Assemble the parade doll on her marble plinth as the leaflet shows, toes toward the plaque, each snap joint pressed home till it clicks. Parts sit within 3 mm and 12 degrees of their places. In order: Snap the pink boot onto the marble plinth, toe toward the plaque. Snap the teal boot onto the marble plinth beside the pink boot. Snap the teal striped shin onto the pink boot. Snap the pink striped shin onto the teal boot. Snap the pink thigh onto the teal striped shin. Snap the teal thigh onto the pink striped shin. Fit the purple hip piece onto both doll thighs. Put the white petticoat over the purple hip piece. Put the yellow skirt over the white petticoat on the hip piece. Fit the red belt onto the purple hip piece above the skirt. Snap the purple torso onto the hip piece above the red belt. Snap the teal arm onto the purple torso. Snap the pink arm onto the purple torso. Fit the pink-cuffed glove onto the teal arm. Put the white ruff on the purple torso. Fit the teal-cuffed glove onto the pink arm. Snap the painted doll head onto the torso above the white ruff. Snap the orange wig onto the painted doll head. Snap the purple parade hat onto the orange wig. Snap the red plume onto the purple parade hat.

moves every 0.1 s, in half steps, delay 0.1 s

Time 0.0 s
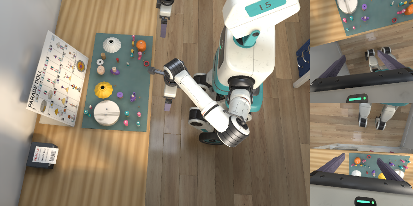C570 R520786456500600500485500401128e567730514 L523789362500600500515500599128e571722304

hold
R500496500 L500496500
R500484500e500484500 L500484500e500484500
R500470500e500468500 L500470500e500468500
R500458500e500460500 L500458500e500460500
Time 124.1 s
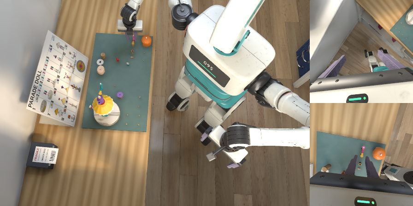C570 R476841470500600510600500495031e521741513 L565761294500600500432500573128e640694296

hold
hold
hold
hold
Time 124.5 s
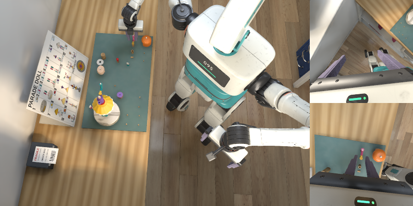C570 R476842471500599511600500494031e521741513 L565761294500600500432500573128e640694296

R501518499
R502534496500502497500
R501538499
R500534500500500500469
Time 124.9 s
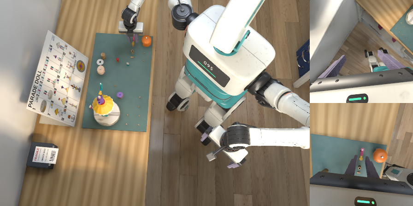C570 R476848471502599511600499494031e517742512 L565761294500600500432500573128e640694296

R500520500
R500506500
hold
hold
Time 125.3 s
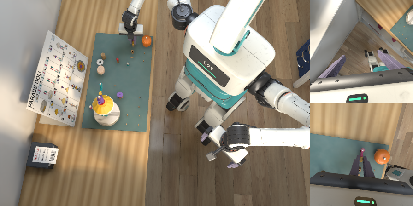C570 R476851471501599511600499494014e515742512 L565761294500600500432500573128e640694296

hold
R500498500
R500488500
R500476500e517502503
R500458497500498500500
R497444491500494500500
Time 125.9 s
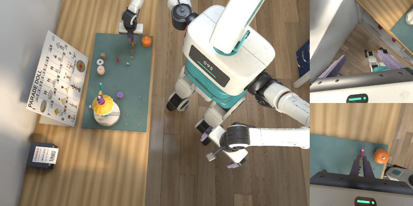C570 R476847471501599511600500494014e519742513 L565761294500600500432500573128e640694296

R491438467500482500500
R484438439500470500500
R477440417500456500500e441516484
R471440404500446500500
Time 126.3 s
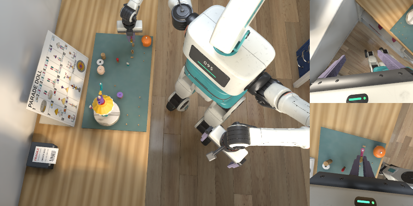C570 R474833461499599511599500512014e513742512 L565761294500600500432500573128e640694296

R470440400500434500500
R472444400499426499500
R475448406499422499500
R476452413500418500500
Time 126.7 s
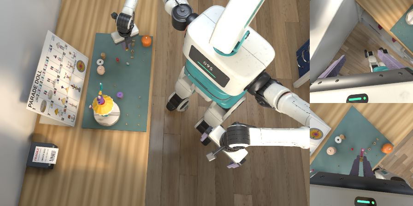C570 R467820439494599509580499560014e494745502 L565761294500600500432500573128e640694296

R477456420499418501500
R479458424497418500500
R480460429499418499500
R480460429500418500500
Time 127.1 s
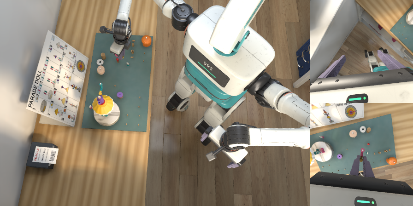C570 R463810421491600503528500596014e481746492 L565761294500600500432500573128e640694296

R481460427499418501500
R481460427499418501500e459490450
R481460427499418501500e459484445 Le500494497
R482458422500416500500e461484438
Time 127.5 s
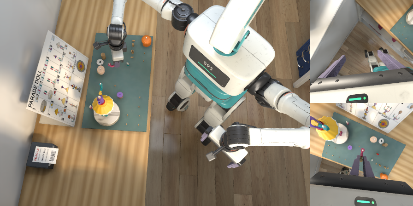C570 R459800405491600497466500594014e471744480 L565761294500600500432500573128e640693295

R480454417500416500500
R479448410497418500500
R476446404497424500500
R475446400499430501500
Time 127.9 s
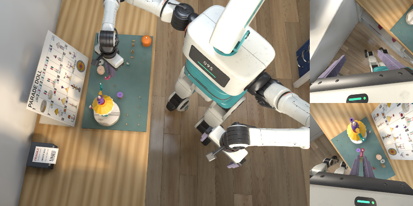C570 R454790386495600492417501556014e462740461 L565761294500600500432500573128e640694296

R475452397499440501500
R477466402499450501500
R480500426499462501500
R486532453499474501500
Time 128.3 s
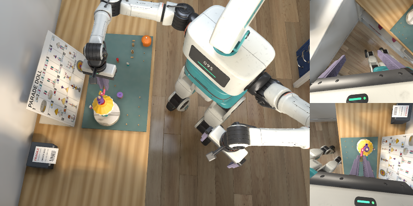C570 R449781364500600490401501515014e459737440 L565761294500600500432500573128e640694296

R492540480499488501500
R499530496
R500516500499500501500
R499508501
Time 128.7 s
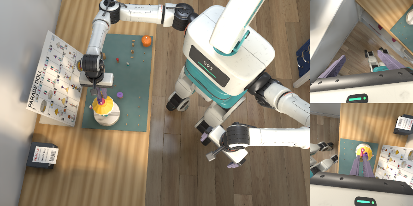C570 R448788360500599490400501507014e458740439 L565761294500600500432500573128e640694296

hold
hold
hold
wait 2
R493502493
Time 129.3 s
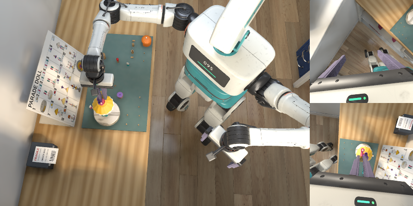C570 R448789360500599490400500507014e458740439 L565761294500600500432500573128e640694296

R484504485
R475510479
R474516475
R482518484
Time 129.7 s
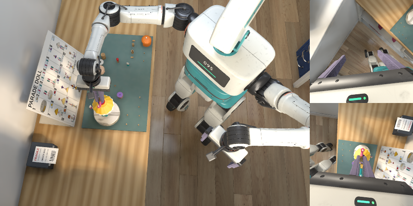C570 R443791356500599490400501507014e458741434 L565761294500600500432500573128e640694296

R495518494e500498497
R500518500
R500518500
R499518501
